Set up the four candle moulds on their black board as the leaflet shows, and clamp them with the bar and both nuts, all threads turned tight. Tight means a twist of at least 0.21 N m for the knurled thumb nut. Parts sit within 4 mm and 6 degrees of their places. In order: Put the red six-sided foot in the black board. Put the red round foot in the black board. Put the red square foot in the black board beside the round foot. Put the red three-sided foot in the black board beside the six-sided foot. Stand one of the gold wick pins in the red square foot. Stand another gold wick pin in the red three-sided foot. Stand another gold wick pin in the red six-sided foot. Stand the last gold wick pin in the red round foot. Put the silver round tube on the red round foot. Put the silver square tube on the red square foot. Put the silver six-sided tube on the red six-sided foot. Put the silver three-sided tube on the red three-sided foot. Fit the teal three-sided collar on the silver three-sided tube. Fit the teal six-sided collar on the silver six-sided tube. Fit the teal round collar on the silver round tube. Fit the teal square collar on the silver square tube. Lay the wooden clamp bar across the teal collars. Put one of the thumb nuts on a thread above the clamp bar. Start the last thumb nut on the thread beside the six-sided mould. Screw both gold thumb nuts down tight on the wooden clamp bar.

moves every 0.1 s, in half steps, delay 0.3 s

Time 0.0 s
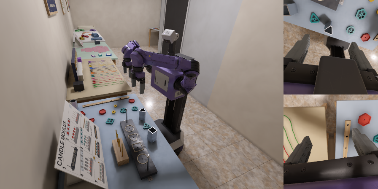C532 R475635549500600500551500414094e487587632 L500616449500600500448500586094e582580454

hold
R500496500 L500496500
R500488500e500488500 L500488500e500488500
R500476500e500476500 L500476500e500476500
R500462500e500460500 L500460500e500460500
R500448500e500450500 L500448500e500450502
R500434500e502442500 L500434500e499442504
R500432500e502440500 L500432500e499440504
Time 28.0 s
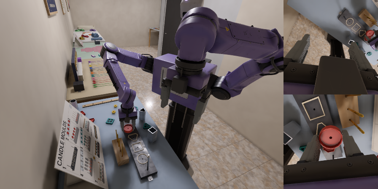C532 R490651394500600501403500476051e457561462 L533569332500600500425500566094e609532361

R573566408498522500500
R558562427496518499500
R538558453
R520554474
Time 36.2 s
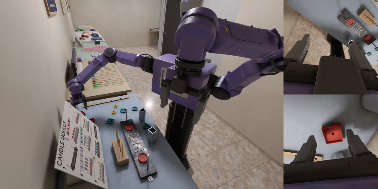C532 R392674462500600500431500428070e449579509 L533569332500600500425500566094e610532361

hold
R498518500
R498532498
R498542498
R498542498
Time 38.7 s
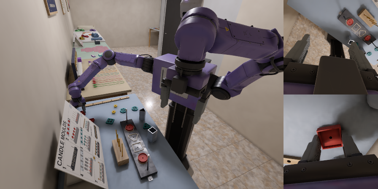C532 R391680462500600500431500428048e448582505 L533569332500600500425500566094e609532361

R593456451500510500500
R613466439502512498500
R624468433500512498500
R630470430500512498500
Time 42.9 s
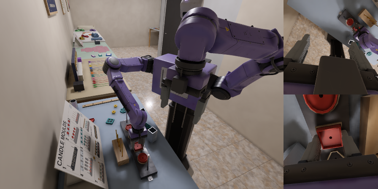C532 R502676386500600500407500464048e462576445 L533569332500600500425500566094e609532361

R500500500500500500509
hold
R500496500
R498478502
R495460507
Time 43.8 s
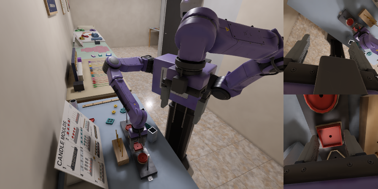C532 R502674387500600500407500464057e462575446 L533569332500600500425500566094e609532361

R412454601502482500500
R405462606502480500503
R394468602502478500500e469470636
R387474593502478500500
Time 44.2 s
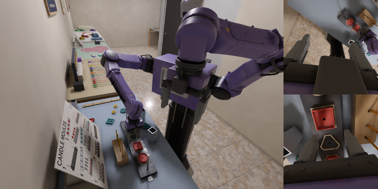C532 R495665395500600499409499459060e457568457 L533569332500600500425500566094e610532361

R377476585502478500500
R372478578502478500503
R367478573502478502500
R364478571502478502500
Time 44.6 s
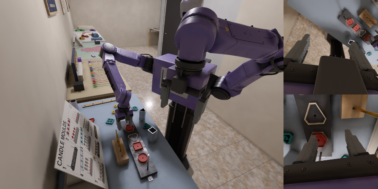C532 R479659410500600499414499449063e451563478 L533569332500600500425500566094e609532361

R362478569502478502500
R362478569500478500503
R362478569500478500500
R364480569502478502500
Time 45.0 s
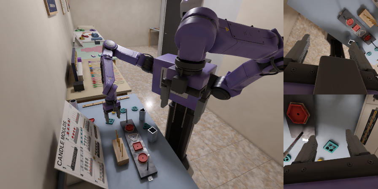C532 R457655423500600499421500438066e451564501 L533569332500600500425500566094e609532361

R379486562502480502500
R396498553502482502500
R418528543502486502500
R435560534502490502500
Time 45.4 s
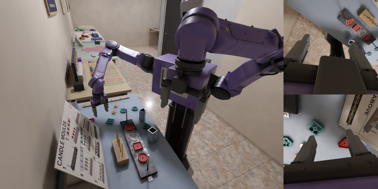C532 R436652434500600499429500429069e452567512 L533569332500600500425500566094e609532361

R444594528502492502500
R450612525500492502500
R459606520
R468586516500496500500
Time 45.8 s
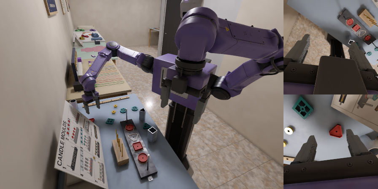C532 R424656441500600500435500424069e452570512 L533569332500600500425500566094e610532361

R481554509
hold
hold
hold
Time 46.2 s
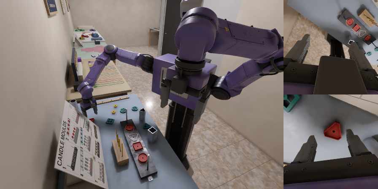C532 R418671443500600500437500422069e450574508 L533569332500600500425500566094e610532361

hold
R498516500498498500500
R498530500
R498540500
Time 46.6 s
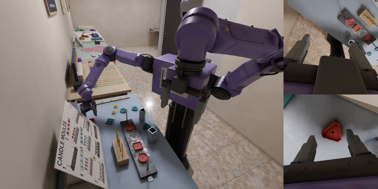C532 R416674444500600500437500422069e449575507 L533569332500600500425500566094e609532361

R498538500
R500528500
hold
hold
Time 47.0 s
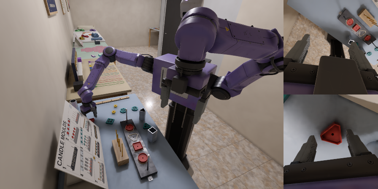C532 R416678444500600500438500422069e449576506 L533569332500600500425500566094e609532361

hold
hold
R500500500500500502474
hold
hold
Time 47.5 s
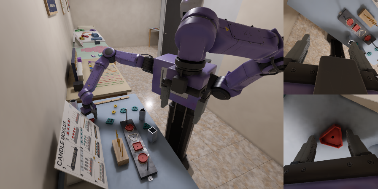C532 R416681444500600499438500422069e448577505 L533569332500600500425500566094e609532361

R500498500500500500500
hold
R500500500500500500493
R500500500500500500504
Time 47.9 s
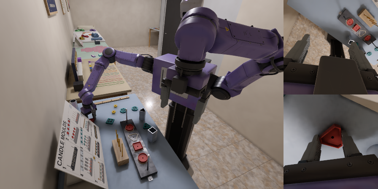C532 R416681444499600500438499422048e448577505 L533569332500600500425500566094e609532361

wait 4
R500480500
R504456499
R517422493
R534398486
R551390477
R564396470
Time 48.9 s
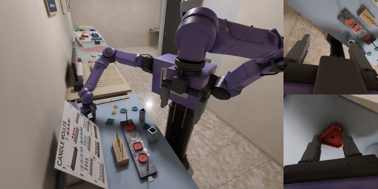C532 R416679444499600499438499422048e448576506 L533569332500600500425500566094e609532361

R572426469
R575458466
R588486460
R605504451
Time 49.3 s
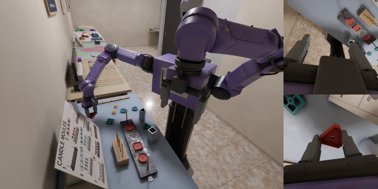C532 R422663441499600499438499422048e451571511 L533569332500600500425500566094e609532361

R620514444
R629518440
R633518438
R635518439
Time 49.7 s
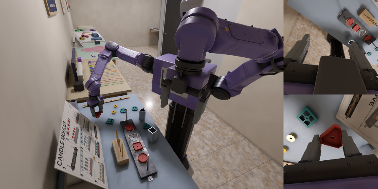C532 R435658435499600500438499422048e451568509 L533569332500600500425500566094e609532361

R637520439
R637520439
R637520437
R637520437
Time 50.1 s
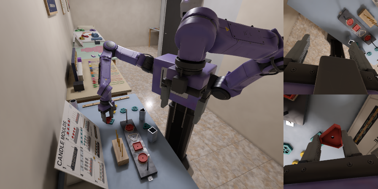C532 R455661425499600500438499422048e450565498 L533569332500600500425500566094e609532361

R635520437
R629520440
R607524450
R579528464500502498500
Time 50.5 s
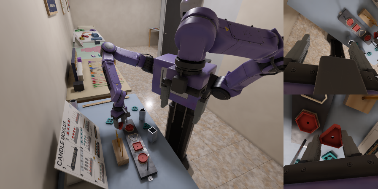C532 R478665414499600500438499422048e451564476 L533569332500600500425500566094e609532361

R547536477
R525540490
R509532496
hold
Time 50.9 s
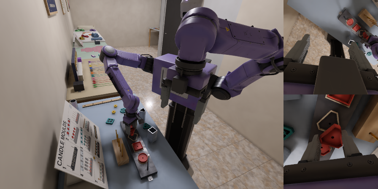C532 R493668407499600500438500422048e454566464 L533569332500600500425500566094e609532361

hold
hold
hold
hold
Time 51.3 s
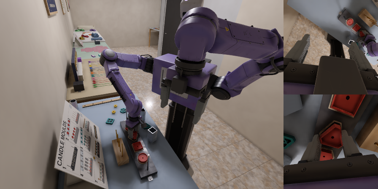C532 R496673406500600500437500422048e455570460 L533569332500600500425500566094e609532361

hold
R498504500498498500500
R496508501
R498512500
R498514500
R500514500
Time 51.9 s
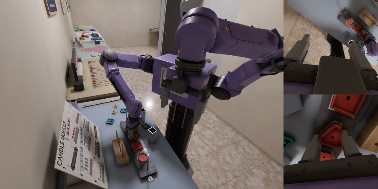C532 R496674406499600500438500422048e455570460 L533569332500600500425500566094e609532361

R500514500
hold
hold
hold
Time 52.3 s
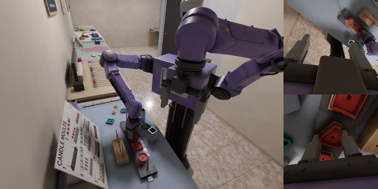C532 R496676406499600499438499422048e455571459 L533569332500600500425500566094e609532361

R500502500500500500510
R500502500500500500509
hold
R498494500
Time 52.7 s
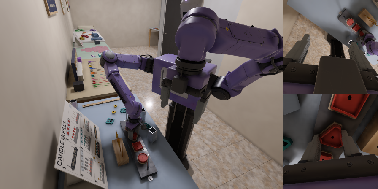C532 R496676406499600499438499422051e455571459 L533569332500600500425500566094e609532361

R498478500
R497454496500502500494
R491422481500504500500
R481396465500508500493
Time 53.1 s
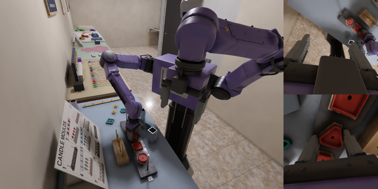C532 R496676406499600499438499422057e455571459 L533569332500600500425500566094e609532361

R475378450500512500500
R469374439500514500493
R463382427502518500500
R457396418502520498493
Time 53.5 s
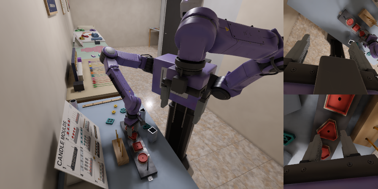C532 R494664403499600499436499423044e455566462 L533569332500600500425500566094e609532361

R450424405502522498500
R445450396500524498497
R450476405500522500500
R460488422500518500500
